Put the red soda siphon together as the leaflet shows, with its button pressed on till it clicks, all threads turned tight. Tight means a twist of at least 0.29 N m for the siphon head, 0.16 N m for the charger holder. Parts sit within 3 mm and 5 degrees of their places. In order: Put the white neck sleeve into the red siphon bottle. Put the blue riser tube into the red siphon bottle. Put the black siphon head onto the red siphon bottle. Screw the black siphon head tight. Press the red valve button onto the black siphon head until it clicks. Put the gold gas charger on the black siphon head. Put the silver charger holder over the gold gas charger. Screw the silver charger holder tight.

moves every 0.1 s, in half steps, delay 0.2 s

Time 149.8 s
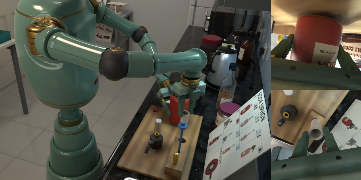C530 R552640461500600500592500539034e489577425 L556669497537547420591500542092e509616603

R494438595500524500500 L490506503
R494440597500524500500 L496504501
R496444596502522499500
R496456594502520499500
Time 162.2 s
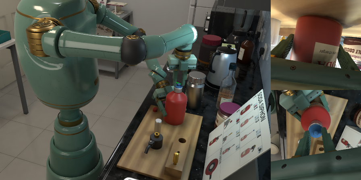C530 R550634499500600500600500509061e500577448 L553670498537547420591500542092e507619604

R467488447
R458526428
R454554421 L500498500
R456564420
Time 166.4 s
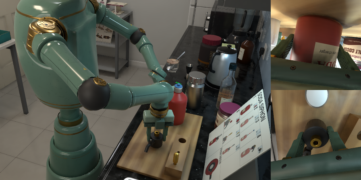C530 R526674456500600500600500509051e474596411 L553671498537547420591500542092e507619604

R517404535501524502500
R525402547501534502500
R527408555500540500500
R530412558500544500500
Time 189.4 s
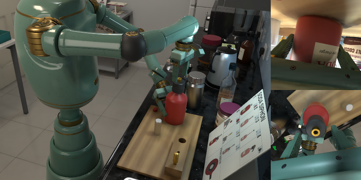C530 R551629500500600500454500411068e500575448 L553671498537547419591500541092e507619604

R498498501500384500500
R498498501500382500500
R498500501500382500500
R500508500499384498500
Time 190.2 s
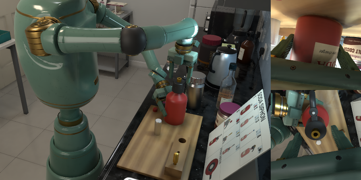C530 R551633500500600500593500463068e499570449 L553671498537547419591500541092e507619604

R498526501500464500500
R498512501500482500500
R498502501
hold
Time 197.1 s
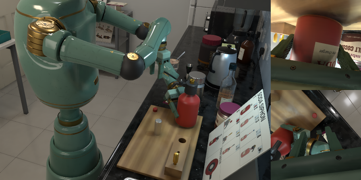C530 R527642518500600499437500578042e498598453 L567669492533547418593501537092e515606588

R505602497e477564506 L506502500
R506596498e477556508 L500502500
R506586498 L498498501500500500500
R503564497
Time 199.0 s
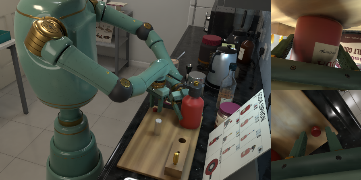C530 R530682517500600500435500576042e489621458 L570671491533547418593500537092e516605585

hold
R498498501498500501460
R498498501498498501460
R500498500500500500465
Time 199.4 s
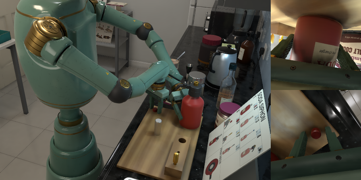C530 R530683517500600500435500576035e489621458 L570671491533547418593500537092e516605585

hold
hold
hold
R496488501
R494472502
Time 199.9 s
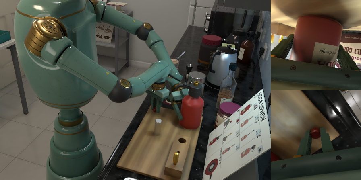C530 R530683517500600500435500576021e489621458 L570671491533547418593500537092e516605585

R490448503
R488428503
R488410503
R487400505500498500500
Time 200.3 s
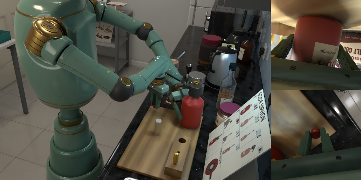C530 R529673518500600500436500576021e491616456 L570671491533547418593500537092e516605585

R487394505498490501500
R488396503498478501500
R494394500501460502500
R503396495501442502500
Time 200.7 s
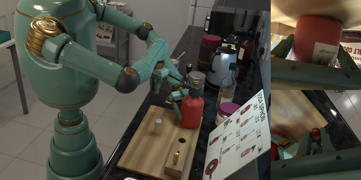C530 R527652519501600500430501571021e496604453 L570671491533547418593500537092e516605585

R520406482500426500500
R539422467498420501500
R557442456500418500500
R567458449500416500500
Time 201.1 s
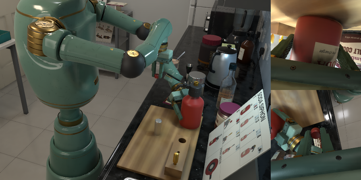C530 R531633515500600500405500530021e500587450 L570671491533547418593500537092e516605585

R571468446499418498500
R571470446499420498500
R565472450499424498500
R558474454499432498500
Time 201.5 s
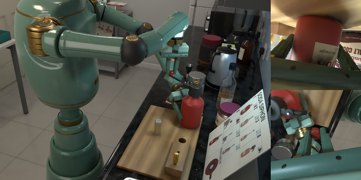C530 R546626504499600500404499470021e500576448 L570671491533547418593500537092e516605585

R543480466499450498500
R527488478499468498500
R510494491499484498500
hold
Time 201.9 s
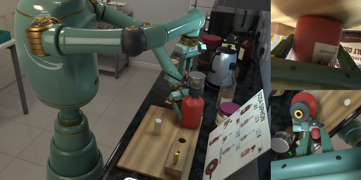C530 R556622496500600500422500437021e500571450 L570671491533547418593500537092e516605585

R498498501
hold
R499502502
R499510502
R498520501
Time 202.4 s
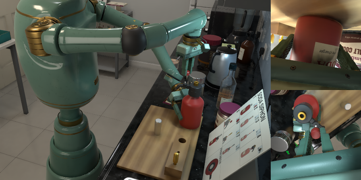C530 R557622496500600500424500435021e500571451 L570671491533547418593500537092e516605585

R496530501
R496536501
R498530501
R498518501
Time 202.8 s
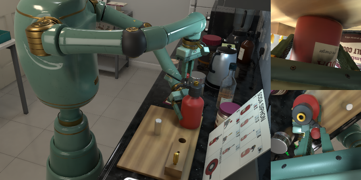C530 R556627496500600500424500435021e500574450 L570671491533547418593500537092e516605585

R498512501
R498510501
R498510501
R498512501
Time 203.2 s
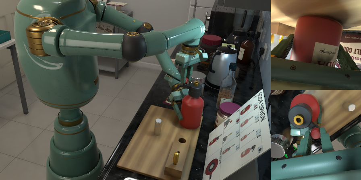C530 R556631496500600500424500435021e500576450 L570671491533547418593500537092e516605585

R498510501
R498510501
R498512501
R500514500
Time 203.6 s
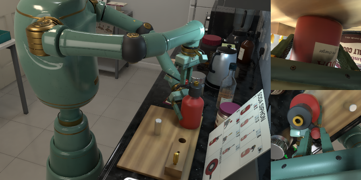C530 R556632496500600500424500435021e500577450 L570671491533547418593500537092e515605584

hold
hold
R498508501
R498504501
R498500501
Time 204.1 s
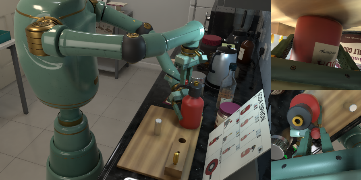C530 R556632496500600500424500435021e500577450 L570671491533547418593501537092e515605584

R498496501
R498494501
hold
hold
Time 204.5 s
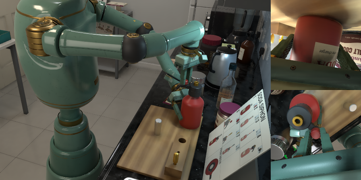C530 R556632496500600500424500435021e500577450 L570670491532547418593501537092e516605585

hold
R498496501500500500511
hold
hold
hold
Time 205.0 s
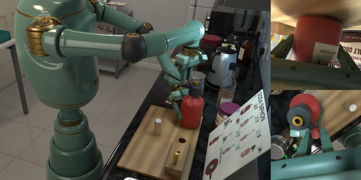C530 R556632496500600500424500435032e500577450 L570671491532547418593500537092e516605585

R498494501
R498482501
R496466493e498488494
R492450477
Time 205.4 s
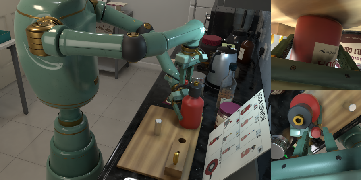C530 R556630496500600500424500435032e500576450 L570671491533547418593500537092e516605585

R487460452500498500508
R481488420500494500500
R477518403500488500500
R476534399500482500500
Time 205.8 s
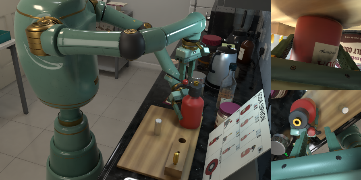C530 R554624487500600500425500434040e497573442 L570670491533547418593500537092e516605585

R476540401499474502500
R477542405499466502500
R478544407500460500500
R478544407500456500500
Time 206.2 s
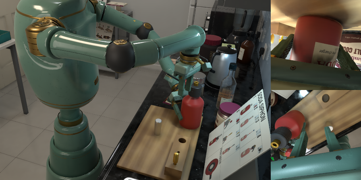C530 R550632466500600500438500421040e490576426 L570671491533547418593500537092e516605585

R477544405500456500500
R477544405500456500500
R479544404499458498500
R479546404498458499500
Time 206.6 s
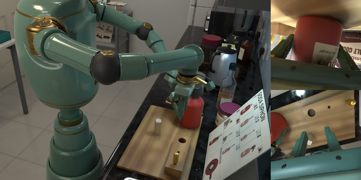C530 R546642446500600500467500406040e481580414 L570671491533547418593500537092e516605585

R479542412498462501500
R481536420500468500500
R485528436499478498500
R489518457499486498500
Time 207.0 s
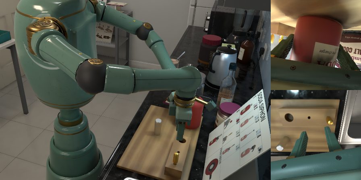C530 R542651427500600500494500400040e473583408 L570671491533547418593500537092e516605585

R492510477498492501500
hold
hold
hold
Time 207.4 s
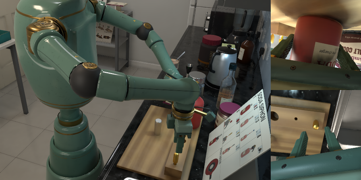C530 R540654421500600500501500400040e471584406 L570671491533547418593500537092e516605585

hold
hold
R499498502
hold
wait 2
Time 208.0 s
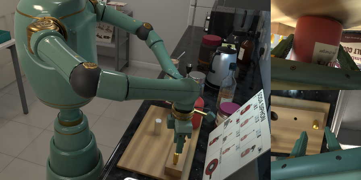C530 R541654421500600499501499400040e471584406 L570671491533547418593500537092e516605585

R498506501
R498518501
R498538501
R498550501
R498550501
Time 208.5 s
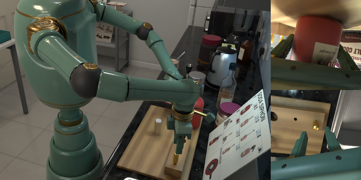C530 R541657421500600500501500400040e472586407 L570671491533547418593500537092e516605585

R499544502501500498500
R500530500
R498520501
hold
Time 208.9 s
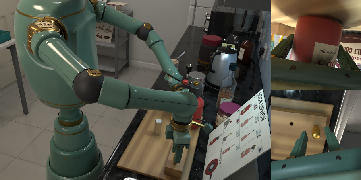C530 R540668421500600500501500400040e472591408 L570671491533547418593500537092e516605585

R498502501
hold
R498498501500500500460
hold
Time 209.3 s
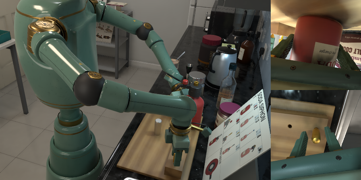C530 R541669421500600500501500400040e472591408 L570671491533547418593500537092e516605585

hold
hold
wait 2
R498486501 L495490503
R499468502 L487486505
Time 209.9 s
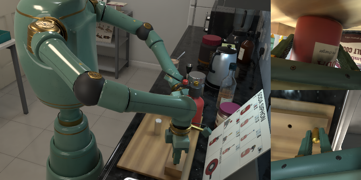C530 R541669421500600500501500400017e472591408 L570671491533547418593500537092e516605585

R499442511 L472488511
R503422526 L458494515
R506420554500496500500 L455496518
R511428582501492502500 L455496516
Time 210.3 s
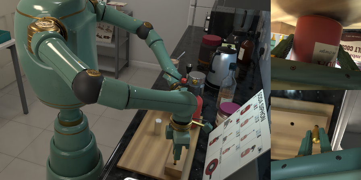C530 R541661422501600500501500400017e472586407 L566669493533547418593500537092e515607592

R515432597501486502500 L458498515
R515436597500478500500 L464498514
R513436598500468500500 L475502509
R513436598500462500500 L488504503
